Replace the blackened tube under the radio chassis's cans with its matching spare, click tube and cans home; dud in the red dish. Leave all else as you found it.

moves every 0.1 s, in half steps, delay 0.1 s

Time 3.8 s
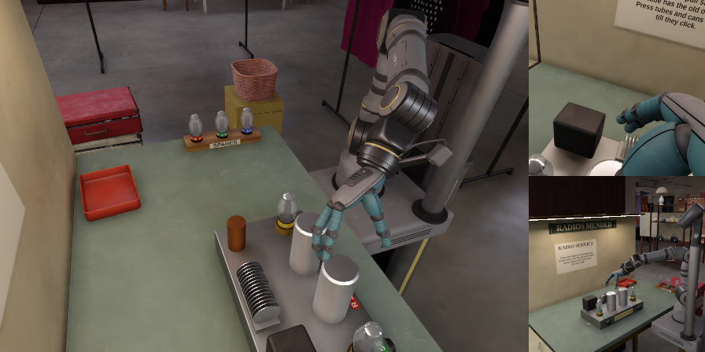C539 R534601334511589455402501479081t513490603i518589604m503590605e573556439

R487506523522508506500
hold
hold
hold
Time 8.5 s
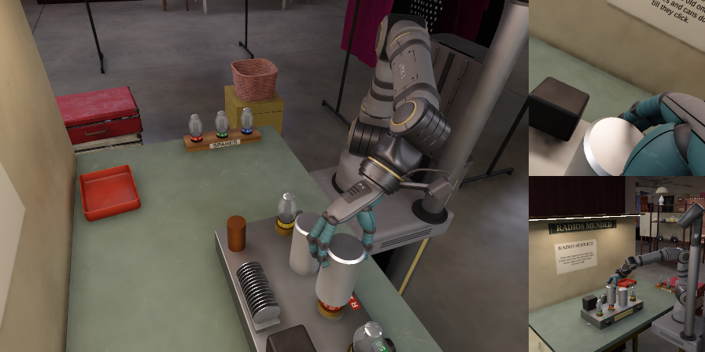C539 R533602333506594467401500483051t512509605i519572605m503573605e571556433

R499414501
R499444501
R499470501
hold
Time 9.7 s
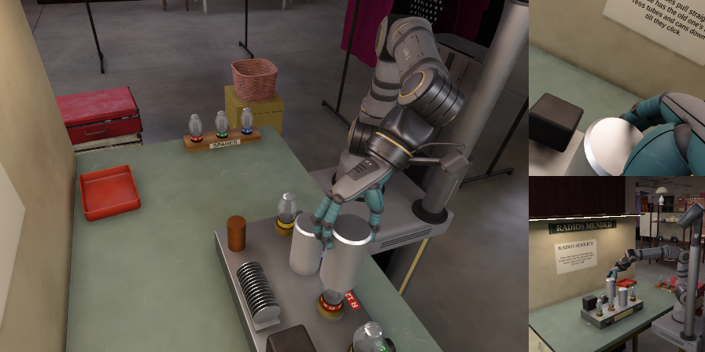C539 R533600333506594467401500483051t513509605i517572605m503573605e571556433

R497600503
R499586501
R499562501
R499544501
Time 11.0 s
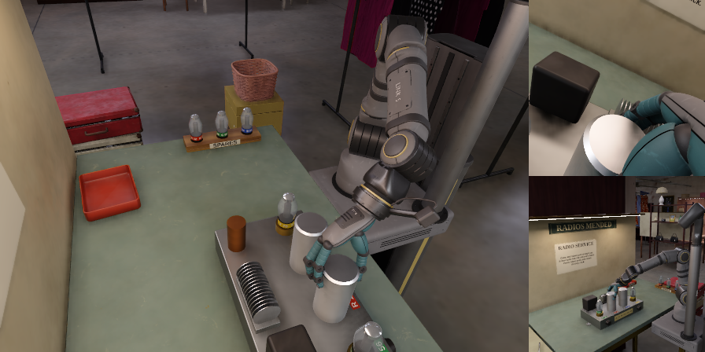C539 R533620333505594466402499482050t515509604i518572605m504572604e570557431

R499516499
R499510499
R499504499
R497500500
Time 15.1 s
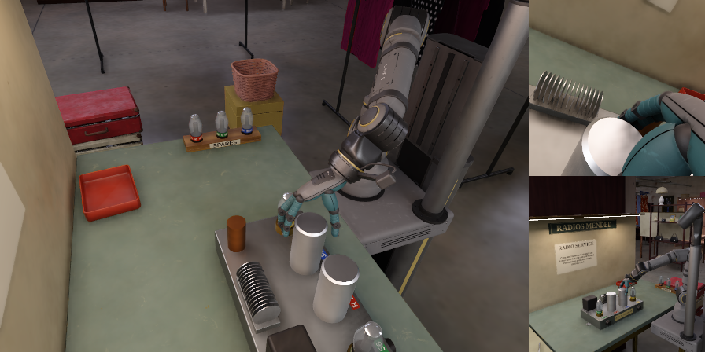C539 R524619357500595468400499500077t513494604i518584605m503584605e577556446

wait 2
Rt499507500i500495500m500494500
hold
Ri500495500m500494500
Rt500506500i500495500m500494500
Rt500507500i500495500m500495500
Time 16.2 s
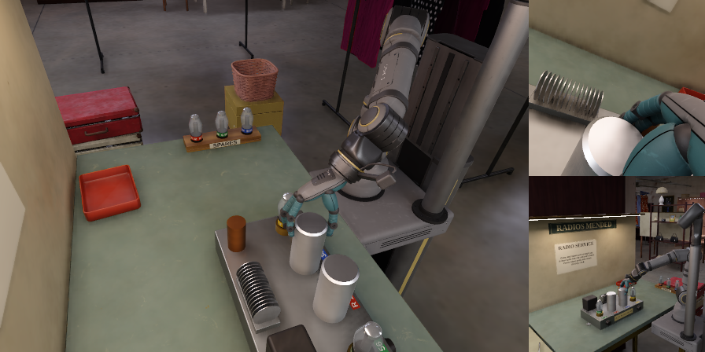C539 R524619357500595468400499500055t512505604i518573605m503573605e577556446

Rt501517499i500491500m500496500
Rt502532494i499481498m500491499
Rt504542489i499474496m500486498
R497494500t504540489
R497486500t504541488i499473495m501485497
R497470500
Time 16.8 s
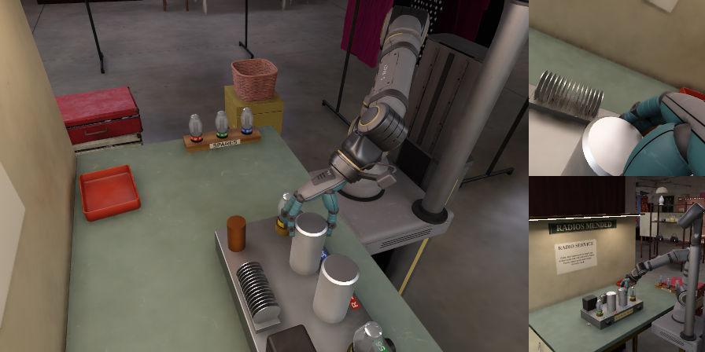C539 R525619357500595468400500500051t512508605i517572605m503572605e577556446

R497454500
R499434501e497500513
R499412501
R499392501
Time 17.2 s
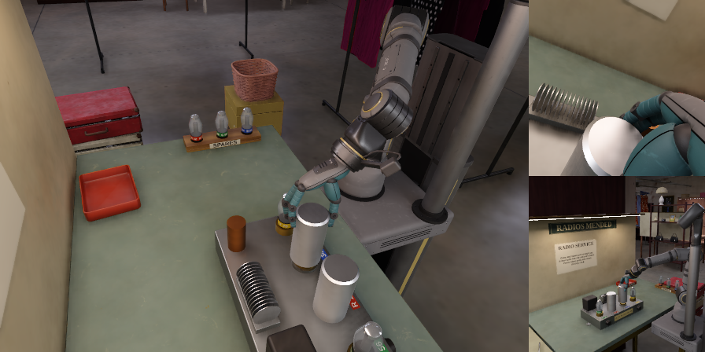C539 R524611357499595468400499500051t512508605i517572605m503572605e578556448

R497384503
R499394501
R499414501
R499444501
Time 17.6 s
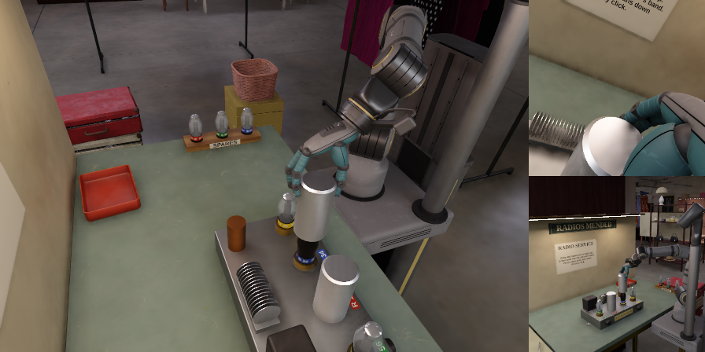C539 R525593357500595468400499500051t512508605i517572605m503572605e577556449

R497470500
hold
R497496500
hold
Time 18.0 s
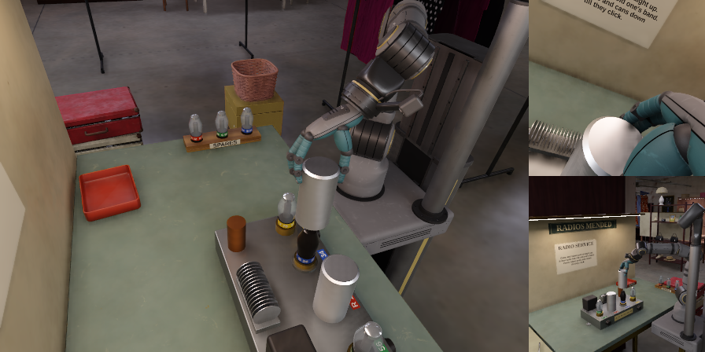C539 R525588357500595468400499500051t512508605i517572605m503572605e577556448

hold
R497480503500502500500
R495456506501506499500
R488422513501514499500
R479402527499520499500t506541487
R459408552499528499500
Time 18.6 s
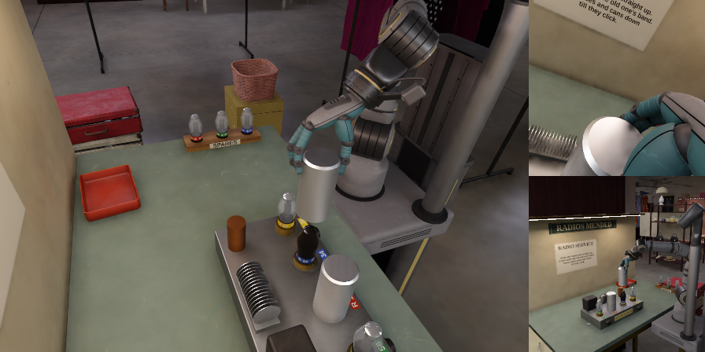C539 R524582358499595469400500503051t512508605i517572605m503572605e576556447

R441432579500530500500
R425472596500530500500
R420508605500526500500
R418538607500524500500
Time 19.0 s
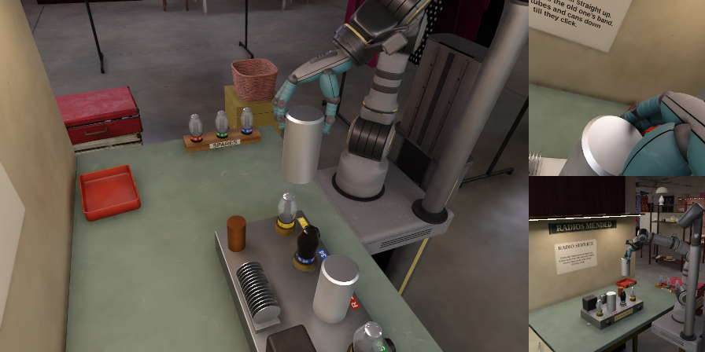C539 R514570371494595469402500521051t514508605i517572605m503572605e577556448

R420556605501522499500t502540487
R420564602501520499500e515508537
R422568599501520501500
R428576593501522501500
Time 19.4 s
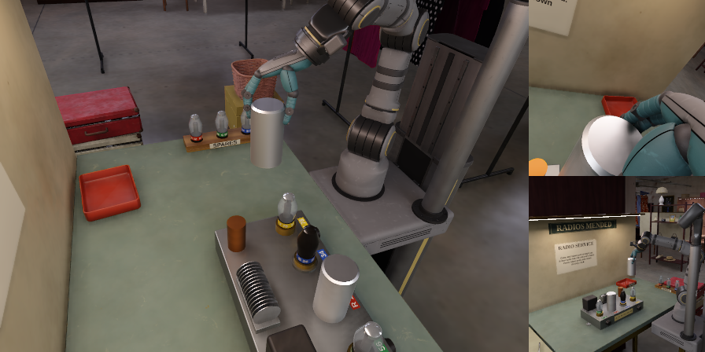C539 R501578388491595470405501532051t514509605i517572605m503572605e580557454

R436588585501526501500
R451608564500526500500
R464624546501526499500
R478636528501522499500t501540487
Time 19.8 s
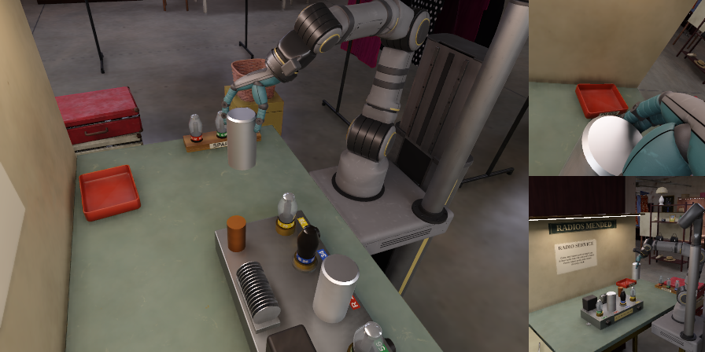C539 R491594401486595472411500545051t514509605i517572605m503572605e581557455

R487640518500520500500
R492640512500516500500
R496636507500514500500
R497618503500510500500
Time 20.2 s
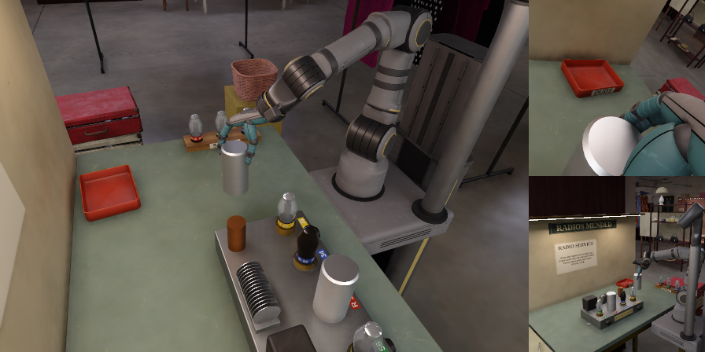C539 R488617404483595474416500555051t512509604i517572605m503572605e579556451

R499594501500508500500
R499566501
R499544501
R499524501
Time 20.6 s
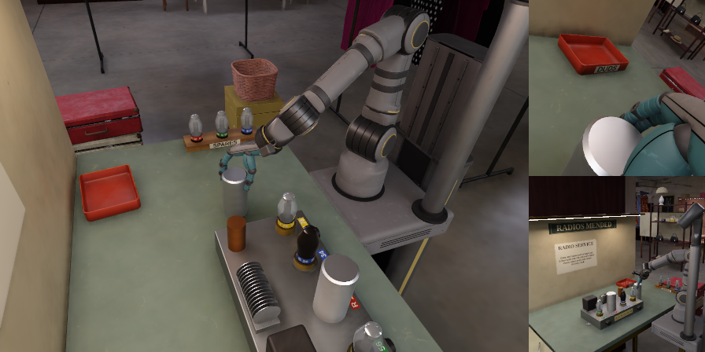C539 R488631404482595475419500558051t512508604i517572605m503572605e576556447

hold
hold
R499504501
hold
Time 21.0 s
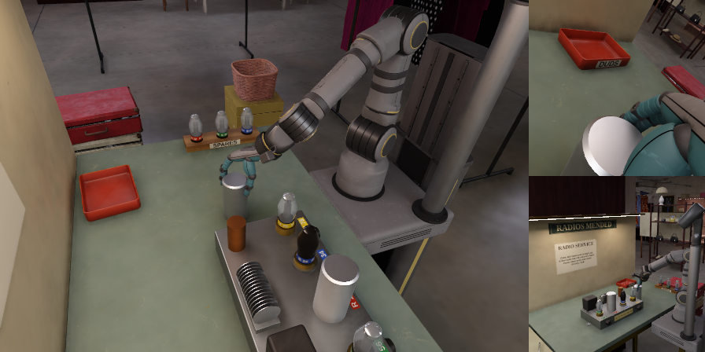C539 R488634404482595475419500559051t512508604i518572605m503572605e575556446

hold
R499502501t501522497i500486499m500492499
R499500501t500500501i500499500m500499500
Rt500499500i500501500m500501500
Rt500499500i500502500m500502500
Rt500500499i500503500m500503500
R499496499t500499499i500503500m500503500
R499482499t500490499i500508500m500508500
R499460499t500489500i500509500m500511500
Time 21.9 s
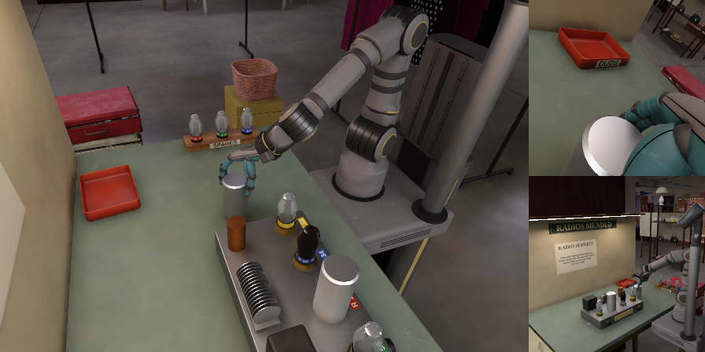C539 R488634404482595475419500559058t512505604i518576605m503575605e576556446

R500432500500496500500t500492500i500508500m500508500
R504410496499490499500i500502500m500502500e524506540
R518404476497478500500t500501500i500498500
R536410454497468500500
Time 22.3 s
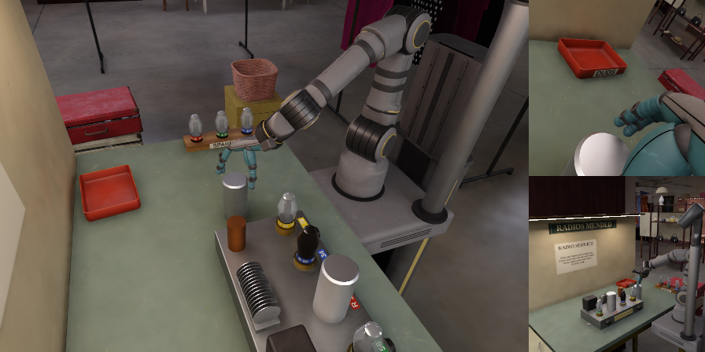C539 R489623404483595474417500556076t512496604i518584606m503584605e579557451

R555428432497464500500
R570444415497466500500
R578460406497470500500
R579470402497474500500
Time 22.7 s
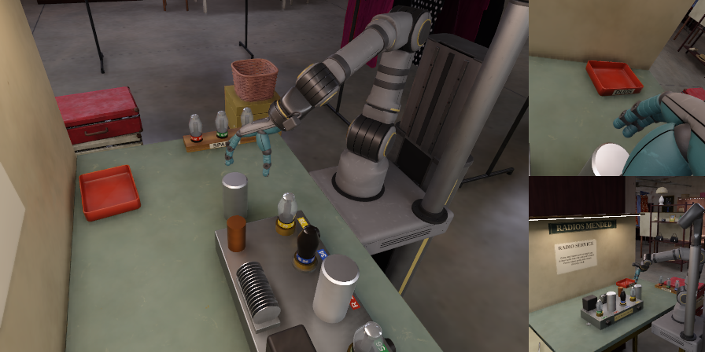C539 R498611392488595470408501539073t512497604i518582605m503583605e582558456

R581478400497476500500
R582486399497476500500
R582498399497472500500
R579512402497468500500
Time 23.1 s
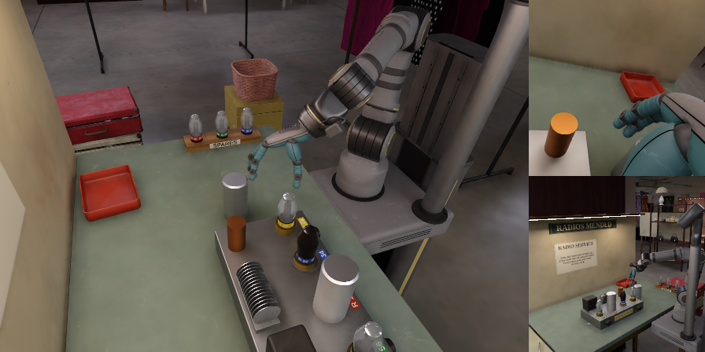C539 R512607375492594467403500526073t512497604i518582605m503583605e581557454

R567532415497462500500
R553552435497462500500
R530570454497470500500
R514578469497480500500
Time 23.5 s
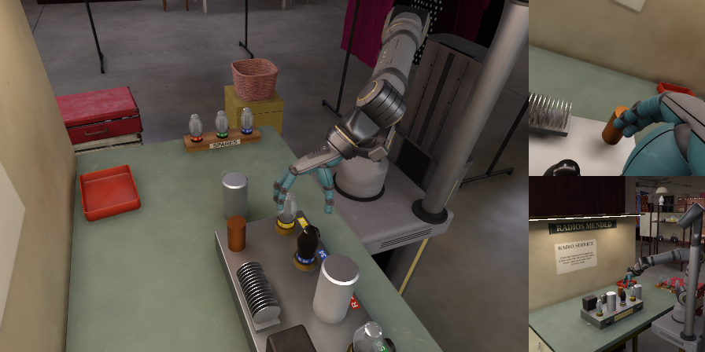C539 R523613362498594465400500506073t512497604i518582605m503583605e579556451

R504574477
R501560484
R498536490
R497518497
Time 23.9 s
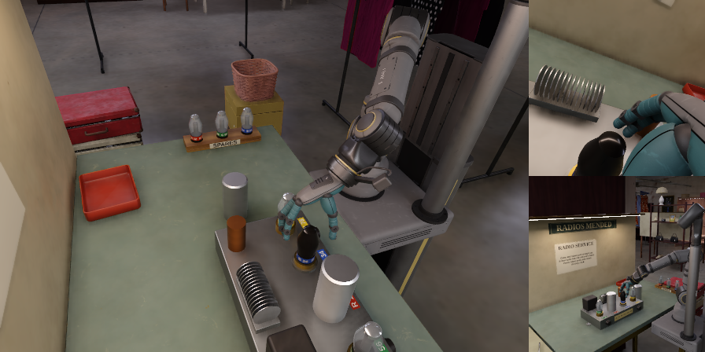C539 R525623358500593464400500500073t512497604i518582605m503583605e578556447

hold
hold
hold
hold
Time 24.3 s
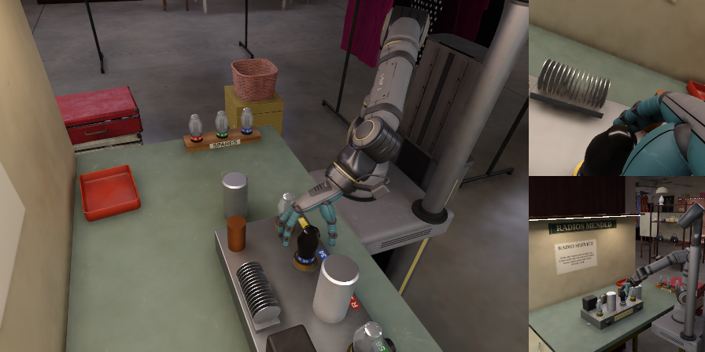C539 R524626357500593464400500499073t512497604i518582605m503583605e577556446

Rt501507501i500495500m500495500
hold
Rm500495500
Rt500504500i500496500m500495500
Rt500503500i500496500m500495500
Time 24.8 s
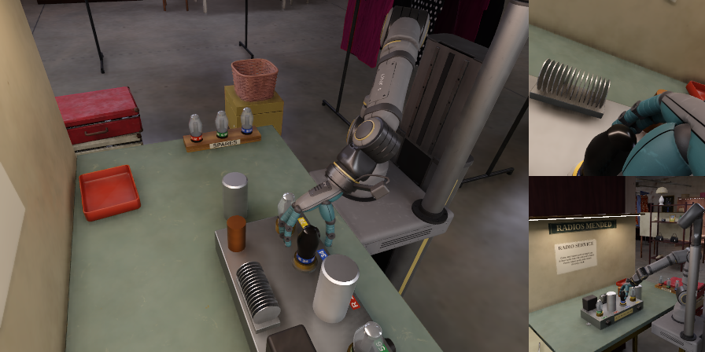C539 R524626357500593464400500500061t513503605i518577605m503577605e577556446

Rt500503500i500496500m500495500
Rt500503500i500496500m500495500
Rt500503500i500496500m500495500
Rt500503500i500495500m500495500
